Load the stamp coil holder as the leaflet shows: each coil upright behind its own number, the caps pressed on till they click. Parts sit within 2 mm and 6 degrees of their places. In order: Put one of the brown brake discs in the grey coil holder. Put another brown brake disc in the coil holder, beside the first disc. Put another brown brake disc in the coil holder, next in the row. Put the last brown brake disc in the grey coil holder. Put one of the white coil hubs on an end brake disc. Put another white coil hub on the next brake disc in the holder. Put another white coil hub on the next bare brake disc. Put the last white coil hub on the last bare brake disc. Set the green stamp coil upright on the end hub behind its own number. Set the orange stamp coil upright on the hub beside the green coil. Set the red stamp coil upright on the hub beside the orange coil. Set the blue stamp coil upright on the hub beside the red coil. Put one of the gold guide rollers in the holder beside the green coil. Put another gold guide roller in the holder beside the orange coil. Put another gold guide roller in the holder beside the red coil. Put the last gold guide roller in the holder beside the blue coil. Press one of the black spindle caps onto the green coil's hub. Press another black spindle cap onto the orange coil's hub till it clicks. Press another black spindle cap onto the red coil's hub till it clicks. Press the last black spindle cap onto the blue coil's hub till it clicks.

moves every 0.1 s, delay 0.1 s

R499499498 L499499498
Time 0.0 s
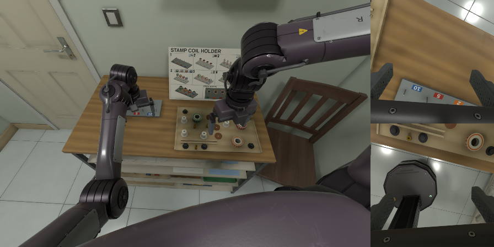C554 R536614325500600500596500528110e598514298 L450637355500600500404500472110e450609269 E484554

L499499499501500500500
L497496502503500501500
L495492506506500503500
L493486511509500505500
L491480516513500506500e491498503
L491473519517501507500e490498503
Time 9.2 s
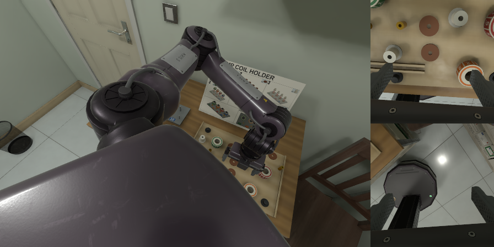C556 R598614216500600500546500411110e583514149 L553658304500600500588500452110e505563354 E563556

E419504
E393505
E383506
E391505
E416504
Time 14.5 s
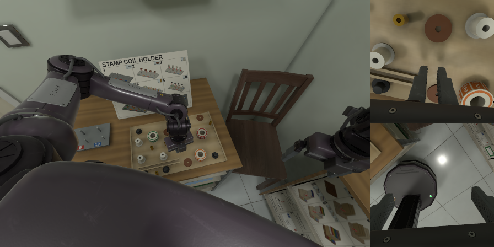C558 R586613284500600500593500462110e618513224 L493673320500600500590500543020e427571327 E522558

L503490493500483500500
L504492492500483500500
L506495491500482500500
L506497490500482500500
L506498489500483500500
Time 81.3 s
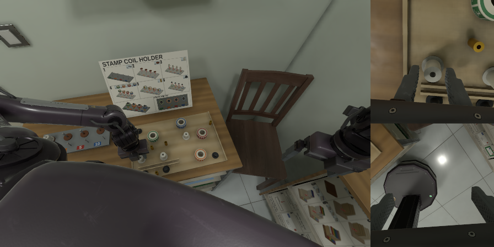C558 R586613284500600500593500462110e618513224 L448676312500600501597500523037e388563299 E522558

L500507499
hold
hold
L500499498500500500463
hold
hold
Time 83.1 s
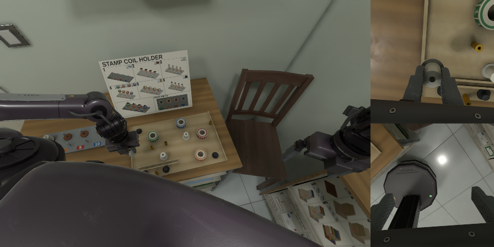C558 R586613284500600500593500462110e618513224 L439661315500600501597500523022e382554291 E522558

L450496515e490483472
L449499515e493488476
L449500514e495491480
L449500514
L449499514
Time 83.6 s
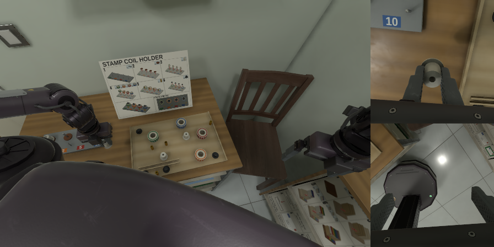C558 R586613285500600500593500462110e618513224 L412659323500600500597500523022e377545276 E522558

L449499514
L449499514
L450499514
L450499514
L450499514
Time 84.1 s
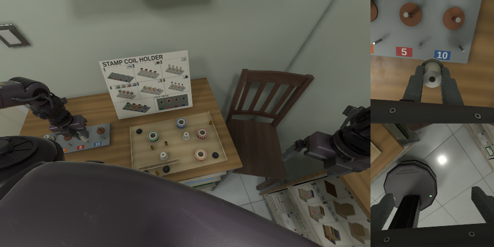C558 R586613285500600500593500462110e618513224 L383659331500600500597500523022e377543273 E522558

L450499514
L451500513500500500500
L454502513
L462506510
L472510507
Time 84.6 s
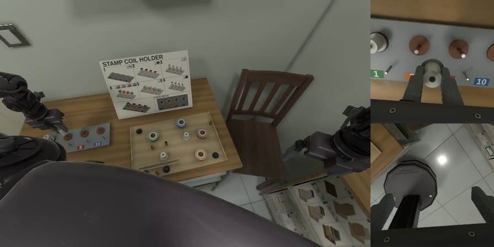C558 R586613285500600500593500462110e619513224 L357661339501600500597499523022e378546280 E522558

L485512503
L496511500
L500506498
hold
hold
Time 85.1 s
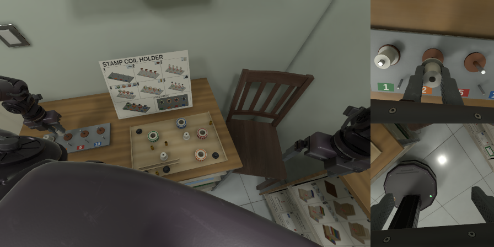C558 R586613284500600500593500462110e619513224 L351666341500600500597500523022e380551286 E522558

L501499499
hold
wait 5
L501498498
hold
hold
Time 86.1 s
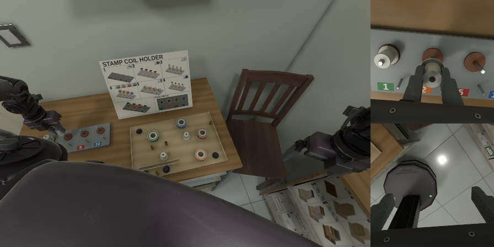C558 R586613284500600500593500462110e619513224 L351666341500600500597500523022e380551286 E522558

hold
L501500499
L501502499
L500504498
L500505498
L500504499
L500504498
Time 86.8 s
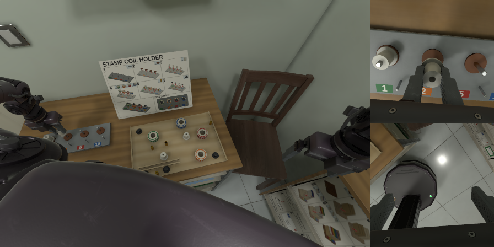C558 R586613284500600500593500462110e619513224 L352668341500600500597500523022e381552287 E522558

L501504498
L501504498
L501504499
L501504499
L500504499
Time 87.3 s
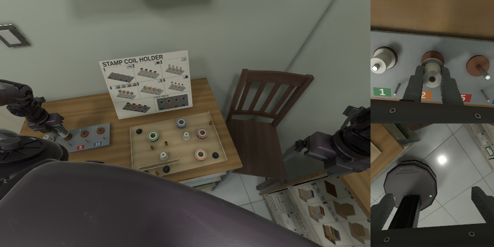C558 R586613284500600500593500462110e619513224 L351671341500600500597500523022e381553288 E522558

L500504498
L501504498
L501504498
L500504499
L500504499
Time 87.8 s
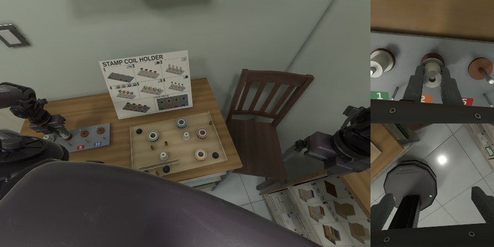C558 R586613284500600500593500462110e619513224 L351673341500600500597500523022e382555289 E522558

L501504499
L501504498
L501503498500500500514
hold
hold
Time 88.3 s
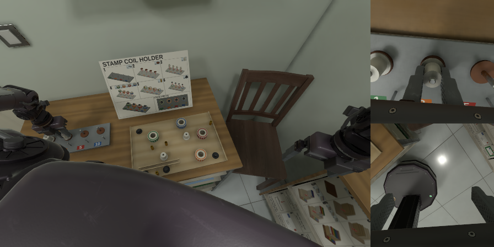C558 R586613284500600500593500462110e619513224 L351676341500600500597500523022e382557291 E522558

hold
hold
hold
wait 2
L500487499
L501474499
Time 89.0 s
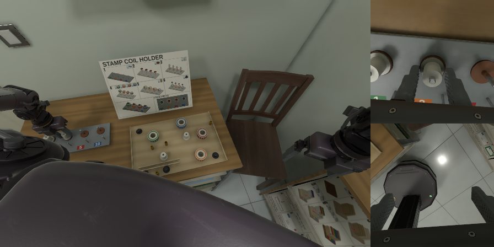C558 R586613284500600500593500462110e619513224 L352676341500600500597500523036e383557291 E522558

L506470497
L514473496
L528480493e492488482
L542487490
L550494489
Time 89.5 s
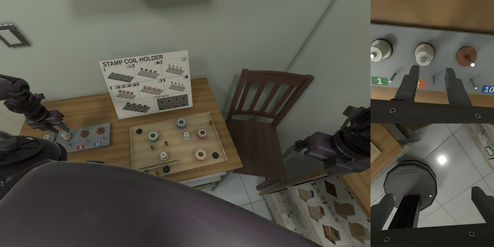C558 R586613284500600500593500462110e619513224 L358663339500600500597500523036e379548282 E522558

L552498488
L554499489
L553499488
L553499488
L553499488
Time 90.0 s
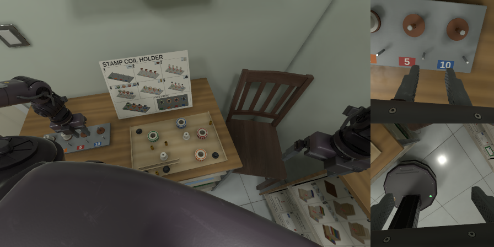C558 R586613285500600500593500462110e618513224 L386662334500600500597500523036e377545276 E522558

L554499488
L554500487
L553500488
L553499488
L553499488
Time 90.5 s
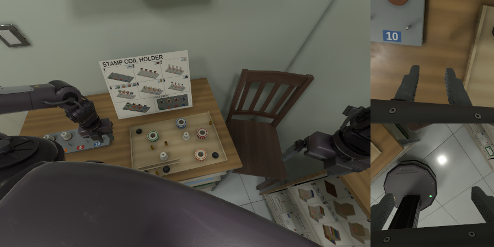C558 R586613285500600500593500462110e618513224 L415662328500600500597500523036e378547281 E522558

L553499488
L553499488
L553499488
L553500488e524523536
L553500488
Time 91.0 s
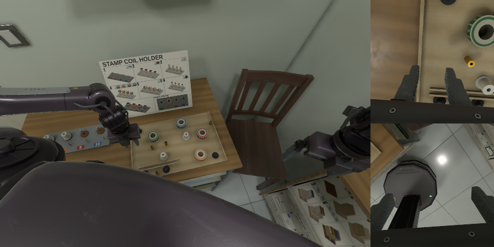C558 R586613284500600500593500462110e618513224 L444662322500600500597500523036e384557295 E522558

L552502489
L549506489
L539514491
L527520493
L513520495
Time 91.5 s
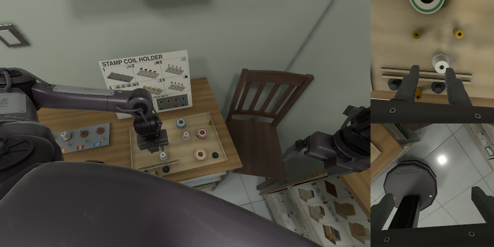C558 R586613284500600500593500462110e618513224 L471665316500600500597500523036e401570313 E522558

L503515498
L499508499
hold
hold
L500499500
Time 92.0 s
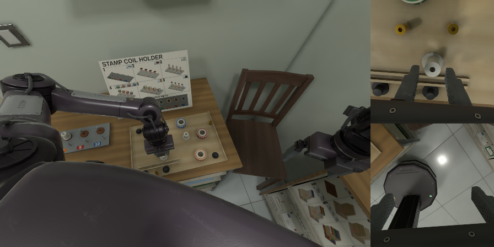C558 R586613284500600500593500462110e618513224 L474672315500600500597500523036e406574315 E522558

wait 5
L499500499
hold
hold
hold
L499507499
L500514499
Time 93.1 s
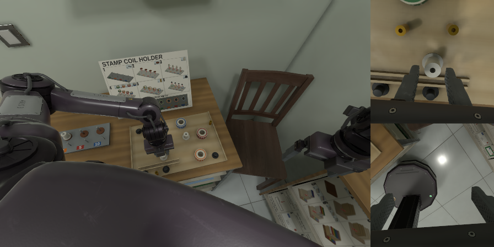C558 R586613284500600500593500462110e618513224 L474672316500600500597500523036e405574314 E522558

L500515499
L499512499
L499507500
L500502499
hold
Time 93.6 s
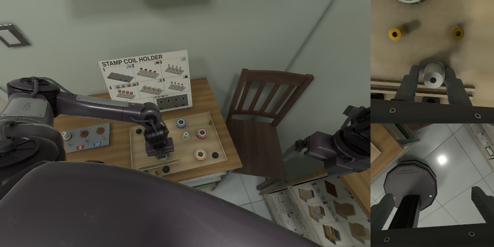C558 R586613284500600500593500462110e618513224 L474679315500600500597500523036e406577314 E522558

L500499499500500500464
hold
hold
hold
hold
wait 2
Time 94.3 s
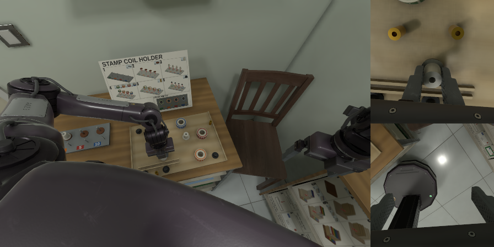C558 R586613284500600500593500462110e618513224 L474679315500600500597500523024e406577314 E522558

hold
L500488499
L499475499
L495466500e493483501
L489464502
L477469506
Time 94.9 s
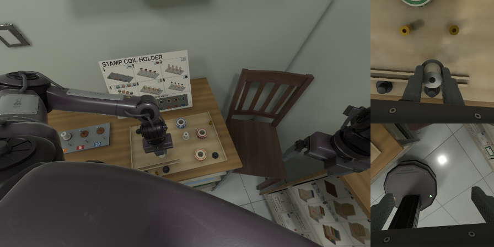C558 R586613284500600500593500462110e618513224 L473667316500600500597500523024e404573314 E522558

L465478509
L456488512
L451495513
L449498513
L450499514
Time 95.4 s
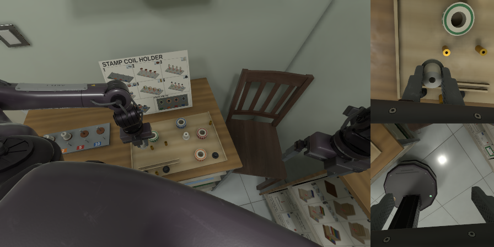C558 R586613284500600500593500462110e618513224 L451659322500600500597500523024e389561302 E522558

L450500514
L450500513
L450499513
L451499514
L451499514
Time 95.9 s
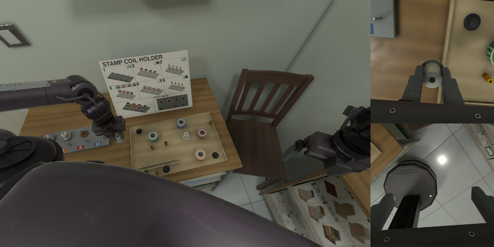C558 R586613284500600500593500462110e618513224 L423659330500600500597500523024e380551286 E522558

L450499513
L450499513e496497490
L451499513
L452499514
L451499513
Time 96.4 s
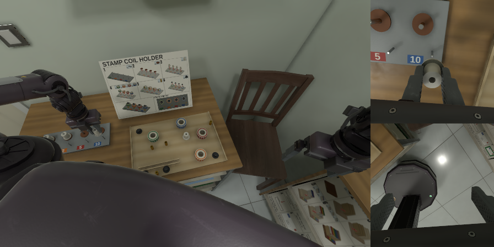C558 R586613284500600500593500462110e618513224 L396659338500600500597500523024e378547280 E522558

L452501513
L455503512
L464506509
L474509506
L487512503
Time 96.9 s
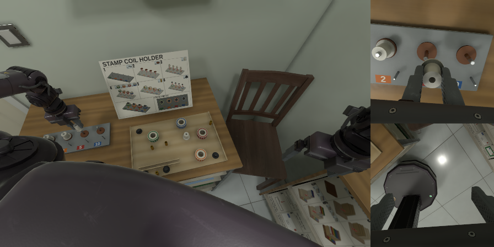C558 R586613284500600500593500462110e619513224 L373662345501600500597499523024e379549283 E522558

L496511500
L501506498
hold
hold
L500499499
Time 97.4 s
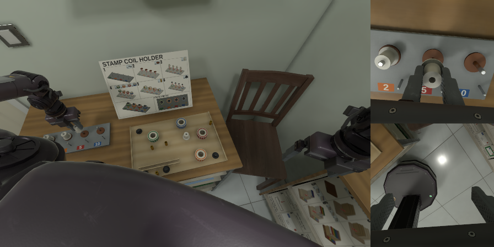C558 R586613284500600500593500462110e619513224 L371666345500600500597500523024e380551286 E522558

hold
hold
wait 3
L502498498
hold
hold
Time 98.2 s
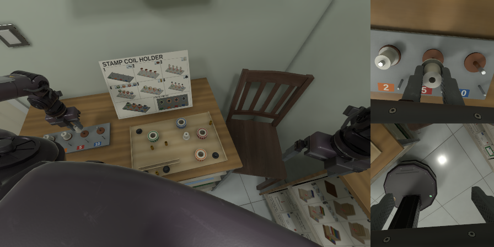C558 R586613284500600500593500462110e619513224 L371666345500600500597500523024e380551286 E522558

hold
L500500499
L500502499
L501504499
L501505499
L500504499
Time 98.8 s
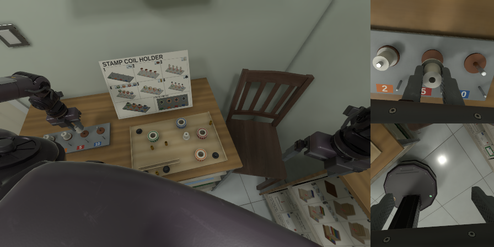C558 R586613284500600500593500462110e619513224 L371667346500600500597500523024e380552287 E522558

L500504498
L500504498
L501504499
L501504499
L501504499
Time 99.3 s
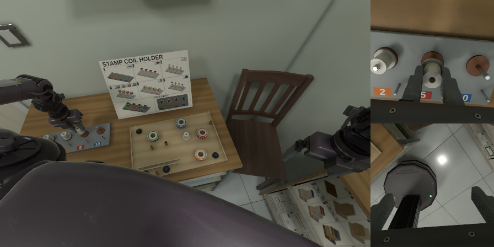C558 R586613284500600500593500462110e619513224 L371670345500600500597500523024e381553288 E522558

L500504499
L500504499
L500504498
L501504498
L501504499
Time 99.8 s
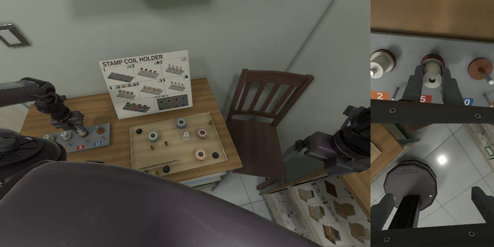C558 R586613284500600500593500462110e619513224 L371673345500600500597500523024e382554289 E522558

L500504499
L500504499
L501504499
L501502499500500500513
hold
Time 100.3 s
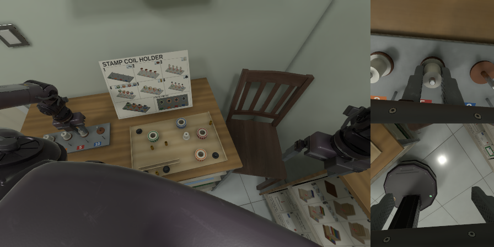C558 R586613284500600500593500462110e619513224 L371676345500600500597500523024e382555291 E522558

L500499498
hold
hold
L501499499
hold
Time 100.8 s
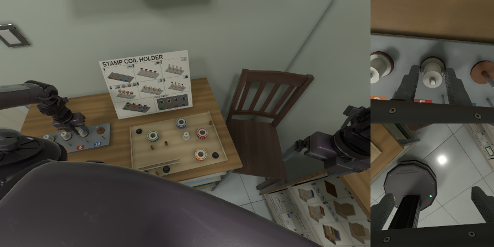C558 R586613284500600500593500462110e619513224 L371676345500600500597500523037e382556291 E522558

hold
L501487499
L501476499
L504471498
L512473498
L526479498
